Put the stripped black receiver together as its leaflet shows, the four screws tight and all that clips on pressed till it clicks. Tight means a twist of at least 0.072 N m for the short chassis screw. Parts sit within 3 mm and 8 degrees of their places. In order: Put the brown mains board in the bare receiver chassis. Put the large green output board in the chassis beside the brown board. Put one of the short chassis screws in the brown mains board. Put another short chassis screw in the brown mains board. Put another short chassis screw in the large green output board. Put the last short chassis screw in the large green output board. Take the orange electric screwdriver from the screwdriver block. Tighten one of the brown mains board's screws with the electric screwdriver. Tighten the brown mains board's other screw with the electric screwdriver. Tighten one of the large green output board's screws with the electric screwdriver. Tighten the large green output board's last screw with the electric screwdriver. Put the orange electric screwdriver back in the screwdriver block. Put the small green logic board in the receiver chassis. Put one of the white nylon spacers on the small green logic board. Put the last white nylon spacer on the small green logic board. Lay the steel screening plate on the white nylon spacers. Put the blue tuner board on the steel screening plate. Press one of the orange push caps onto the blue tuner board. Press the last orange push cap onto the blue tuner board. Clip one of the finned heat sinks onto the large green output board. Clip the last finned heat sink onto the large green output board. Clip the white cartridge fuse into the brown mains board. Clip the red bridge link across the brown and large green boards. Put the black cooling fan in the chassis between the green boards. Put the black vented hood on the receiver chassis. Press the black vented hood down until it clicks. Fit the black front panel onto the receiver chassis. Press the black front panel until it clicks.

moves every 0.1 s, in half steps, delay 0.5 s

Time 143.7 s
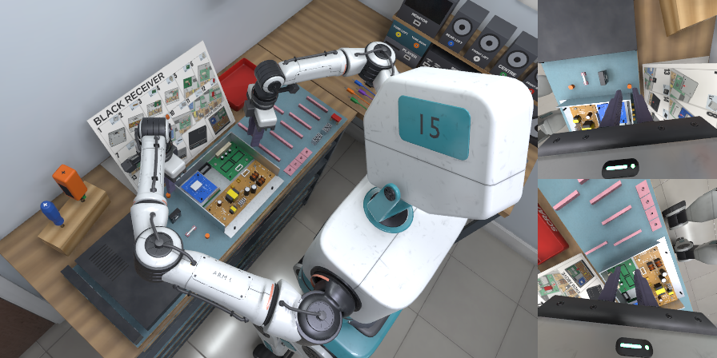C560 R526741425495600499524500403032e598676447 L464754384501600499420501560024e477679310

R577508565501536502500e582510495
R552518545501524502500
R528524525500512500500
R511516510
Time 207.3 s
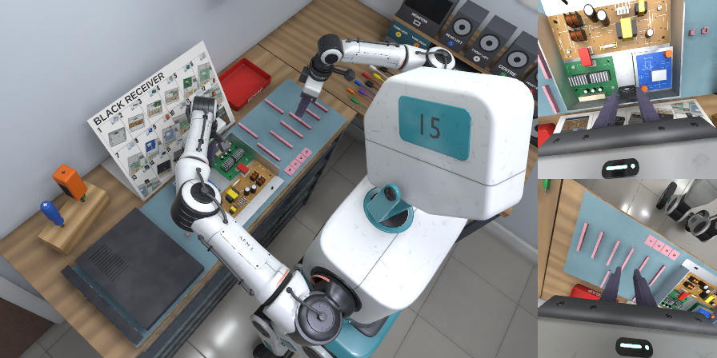C560 R561740455491600503469500405029e642678453 L488760408500600500439500421040e491676335

R389480467507506519540e426484492 L465490382499516503500
R389480467507504519540 L465492382501516502500
R388478469508504521540 L466492384501516502500
R390478468508506521540 L466492384501516502500
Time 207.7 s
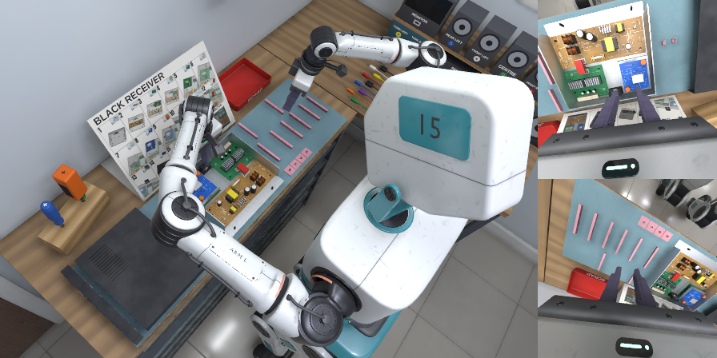C560 R546730450483598506467500406029e632675453 L484748395498600502434500425040e483667320

R390480468508506521540 L466492384501516502500e507510377
R388478469508504521524 L468492387500514500500e517512385
R391478470507504519500 L470492398500512500500
R396480471507504519500 L477496422498510501500
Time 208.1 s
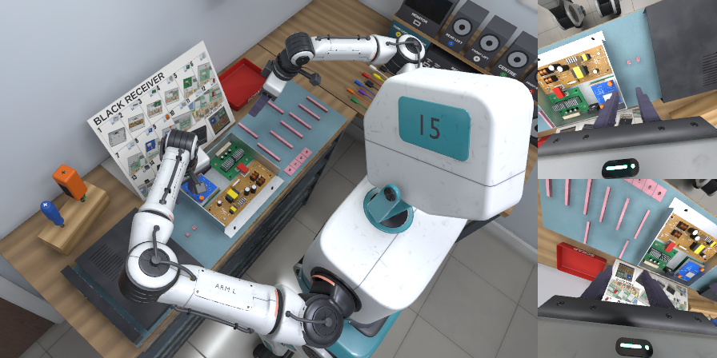C560 R522726443471595512463500407069e614671452 L477745370497600504426500433040e476663293

R405482473509504518500e439492461 L487498449498508501500
R430486483507504515500 L494498475
R456490490504502510500
R479496497
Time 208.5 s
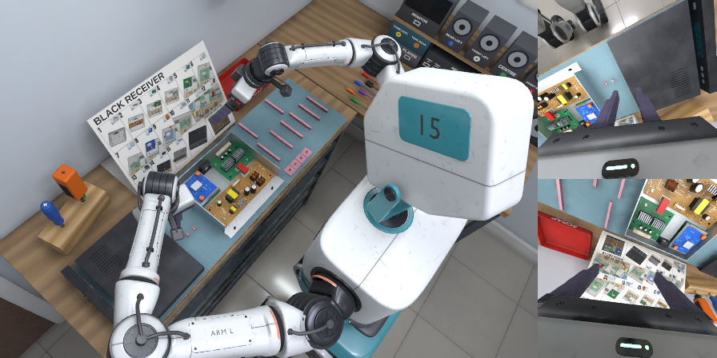C560 R497721436458589519460500409128e596670446 L470743345496600507418501442040e477666266

hold
R500498500501500502500
hold
hold
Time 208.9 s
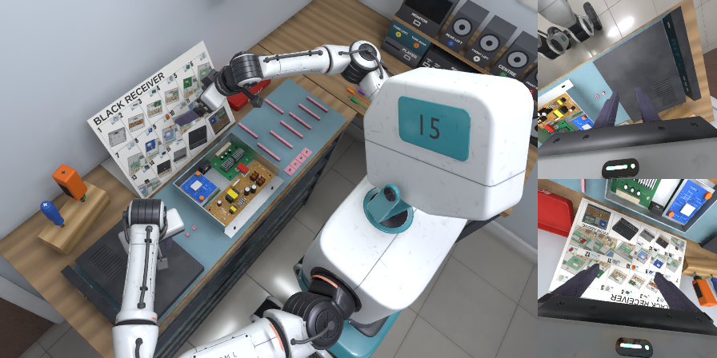C560 R477717430449582525457500410128e582668437 L466742333496600508415501447040e480669253

B499500500
B493500500
B482500500
B468500500
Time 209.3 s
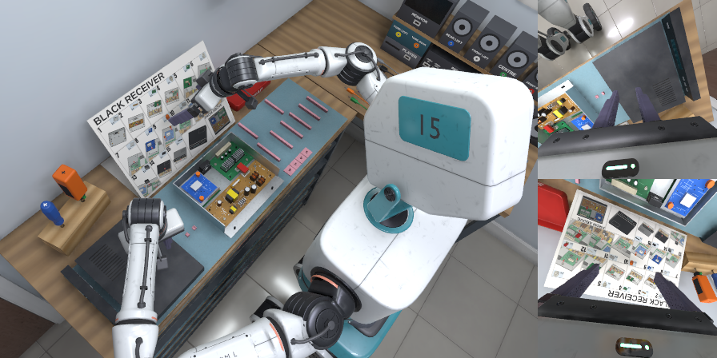C560 R474717429447581526456500410128e581669436 L466742333496600507415500447040e480669254

L502498496501500502500 B457500500
B448500500
B442500499
B439500499
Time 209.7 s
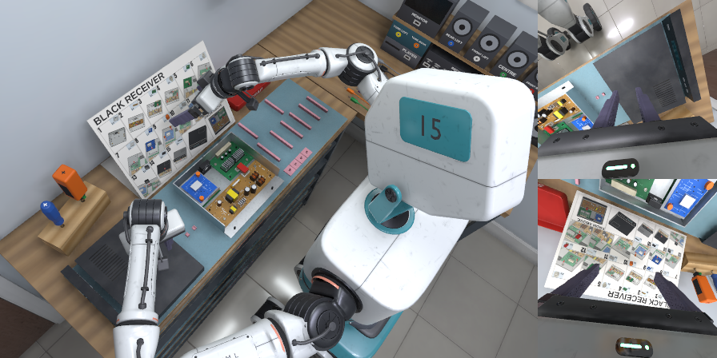C560 R475717428447581526456500410128e582669435 L467742332496600507415500447040e481669253

B439500500
B442500500
B448500500
B456500500
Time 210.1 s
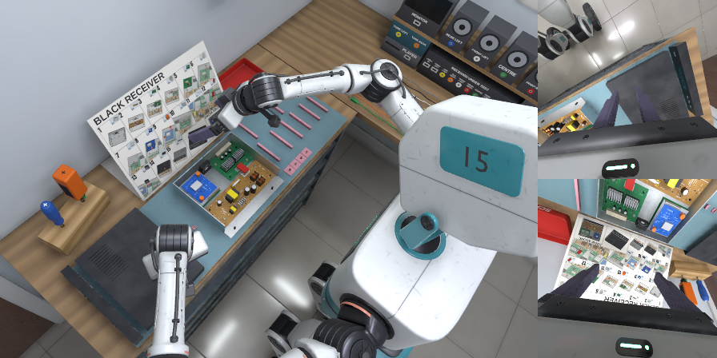C560 R491717415447581526456500410128e595669424 L483742318495600507415500447040e495669241

B467500500
B479500500
hold
hold
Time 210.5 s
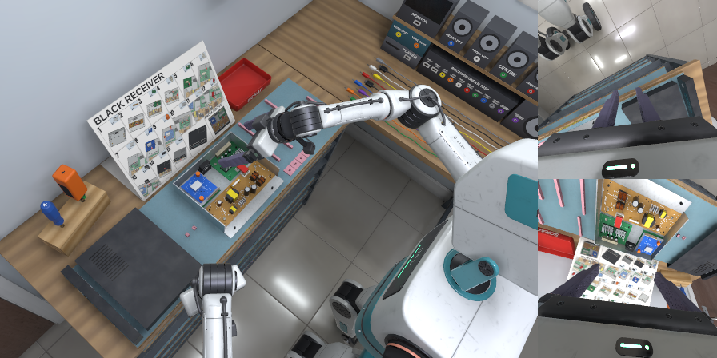C560 R512716398447581526456500410128e616669406 L503742301495600508415500447040e515669224

hold
hold
hold
hold
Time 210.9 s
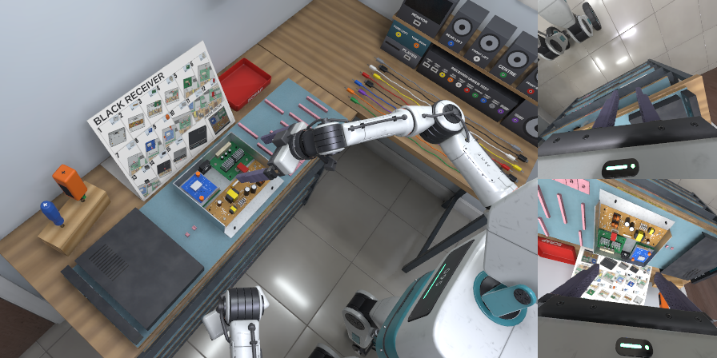C560 R522716389447581526456500410128e628669396 L513742292495600508415500447040e527669214

hold
L495506510493502512474
L491512523486506523500
L486520537476510537500
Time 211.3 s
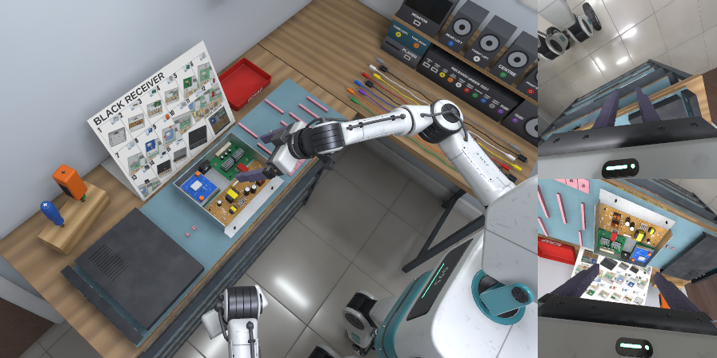C560 R521716390447581526456500410128e628669396 L513742293495600507415500447040e527669214

L481526548469512548500
L478528554467514556500e488470660
L476526558469514560500e505484675
L476522563472516563500
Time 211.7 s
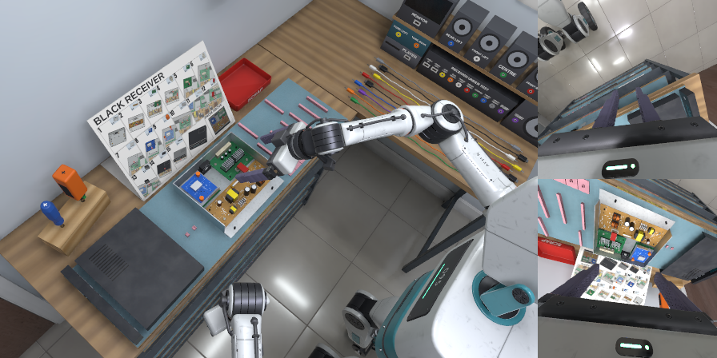C560 R521716390447581526456500410128e628669396 L512743294489599504415493448040e526669216

L479520563474518564500
L480518565477518564500
L481518567480518565500
L484520567482518564500
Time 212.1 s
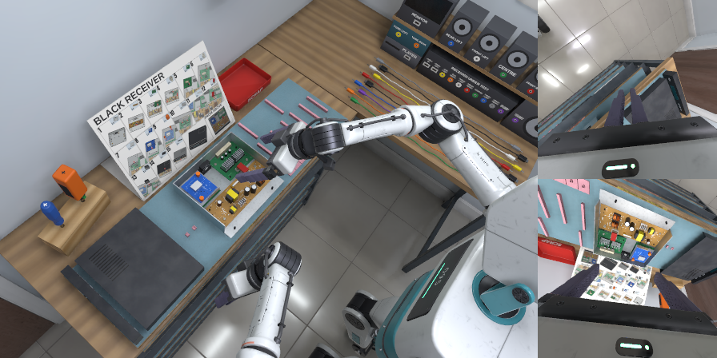C560 R521716390447581526456500410128e628669396 L508748305453587485421451463014e522662243

L484520565483518563500e576596604
L483522556487516554500e566598570
L483526544493514540500e541598531
L481530522496508524500e514578500
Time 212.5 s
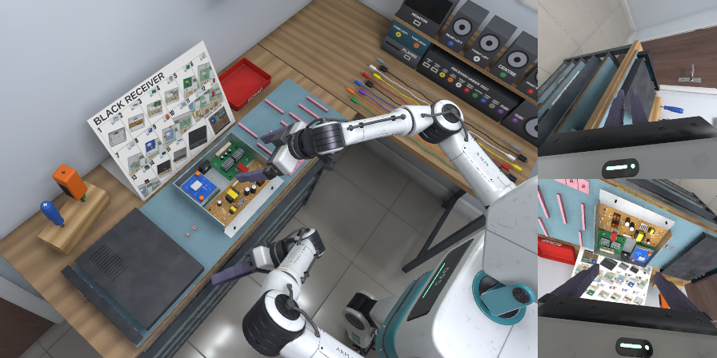C560 R521716390447581526456500410128e628669396 L503753319416550479452414485014e529668280

L481528503496504509500e502550492
L486518497e497522492
L494506499500500500500
L499502498
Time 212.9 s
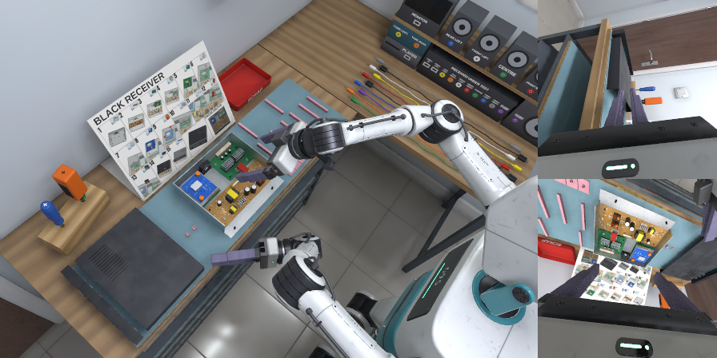C560 R521716390447581526456500410128e628669396 L499757333401508487493400498014e545689302

hold
hold
hold
hold
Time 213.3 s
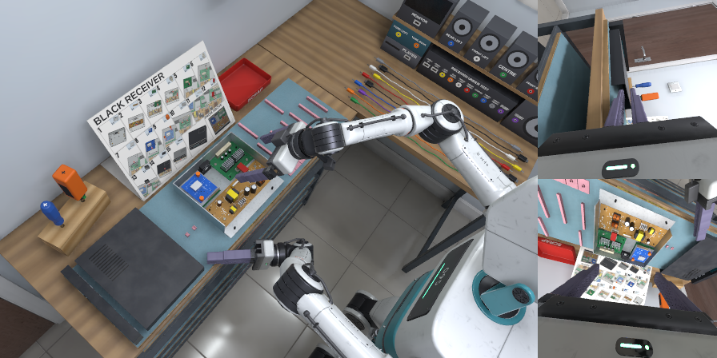C560 R521716390447581526456500410128e628668396 L497762335401500490500400500014e547701302

L497500499
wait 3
L490500499
L478500500e488504489
L468500499e480508480
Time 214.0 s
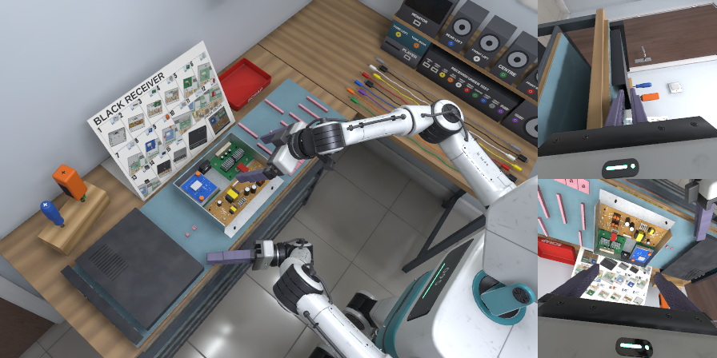C560 R521716390447581526456500410128e628669396 L496762335401500489500400500014e547701302

L462500496e477510475
L459500495e478510473
L462500496e480512472
L467502497e484510479
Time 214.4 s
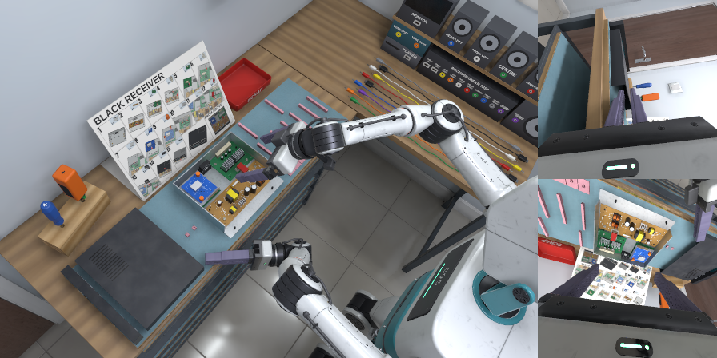C560 R521716390447581526456500410128e628669396 L495762335401500489500400500014e546701302

L475502497e489506486
L487500499e494502490
hold
hold
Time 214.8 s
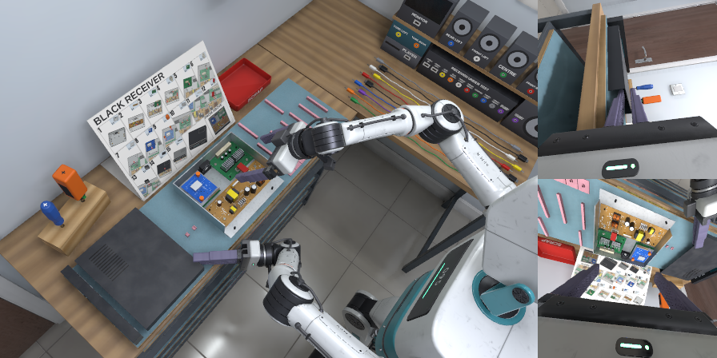C560 R521716390447581526456500410128e628669396 L486762334401500489500400500014e542703297

hold
L500500500500500500486
hold
hold
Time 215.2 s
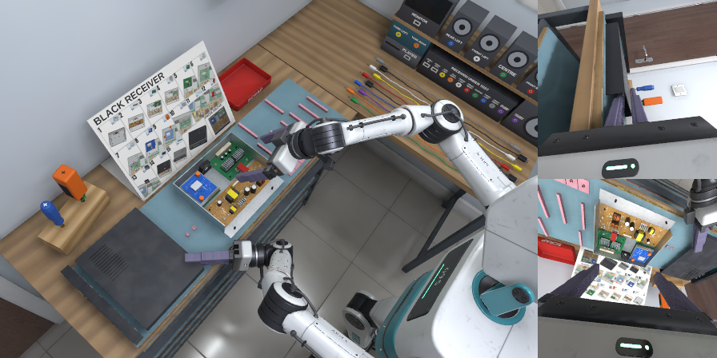C560 R521716390447581526456500410128e628669396 L482762333401500489500400500014e539705293

hold
hold
hold
hold
hold
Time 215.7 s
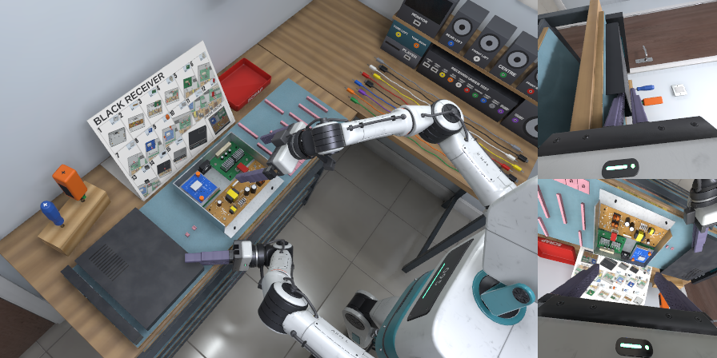C560 R521716390447581526456500410128e628669396 L482762333401500489500400500014e539705293

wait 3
L501498502
hold
hold
L500476500e487486491
L500452500e475472480
L499432498
L502428499499500506500
L515434502499510506500
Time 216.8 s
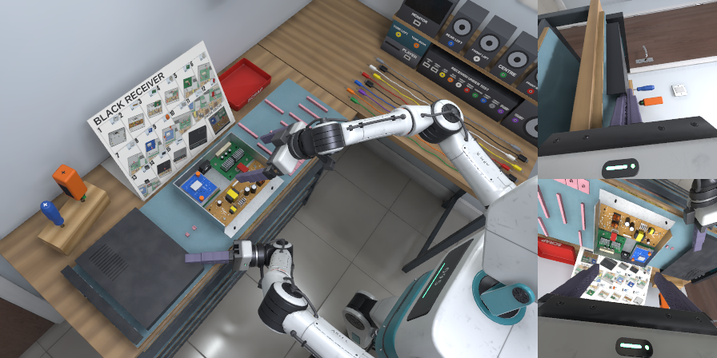C560 R521717390447581526456500410128e628668396 L482762334401500489500400500001e540705293

L534450505499522506500
L555470508498536508500
L570488512498546508500
L573496515499550506500e483502470
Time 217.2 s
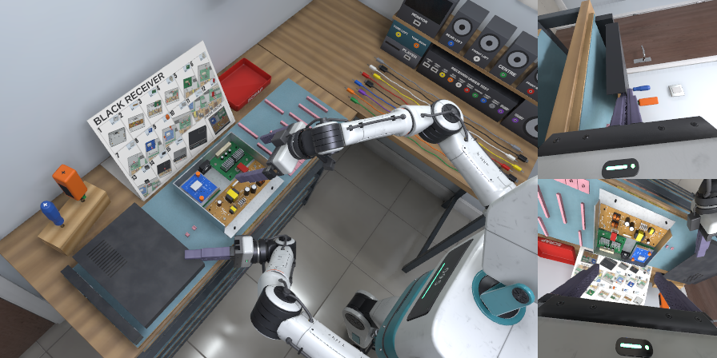C560 R521716390447581526456500410128e628669396 L482752334401502490498400500002e535699290

L566498517499550506500e474514452
L553500523500550507500e473518443
L544498531501550509500e477518441
L535498540502550506500e477510434
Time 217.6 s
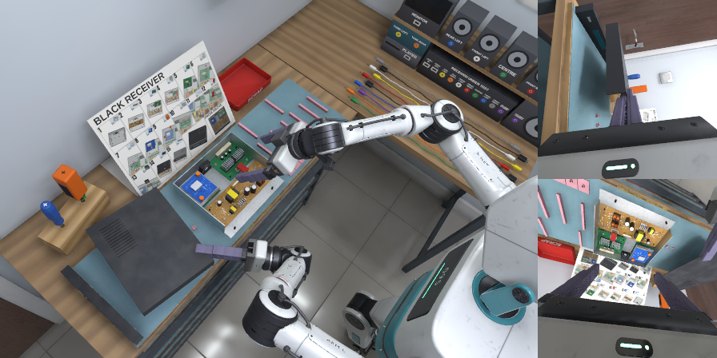C560 R521717390447581526456500410128e628669396 L492744335401500513500400501002e530688286

L526500548502550506500e478508429
L511496557503550508500e484508430
L502498563504550507500e489512434
L500498567504550507500e493518445
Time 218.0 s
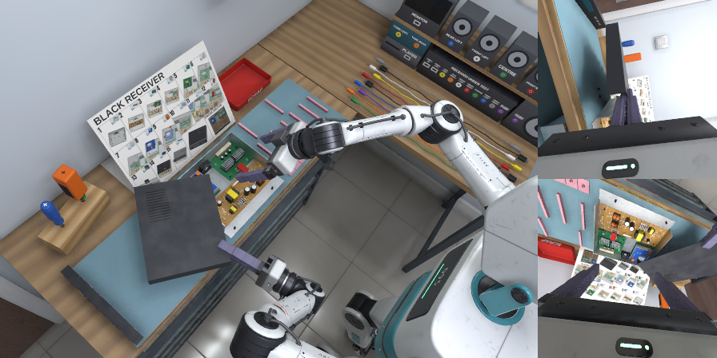C560 R521716390447581526456500410128e628669396 L505743340415499552503400502002e525688275

L499498569504550507500e498524463
L500500564506546506500e501526483
L501504554505540504500e503528505
L498510537502524503500e504528514
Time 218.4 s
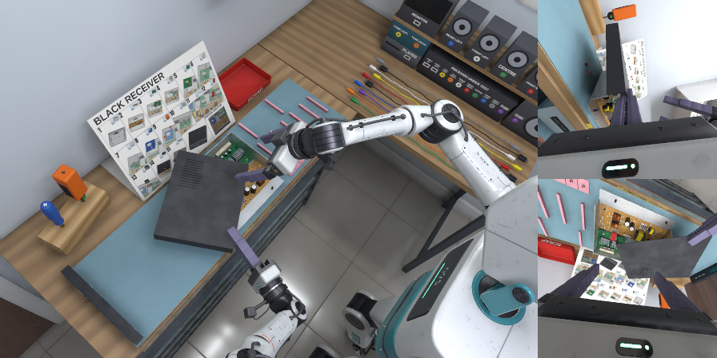C560 R521716390447581526456500410128e628669396 L510744352443497582506400500002e520689259

L497510521503510501500e504526514
L498508508504504500500e504520510
Le502512503
L498496501
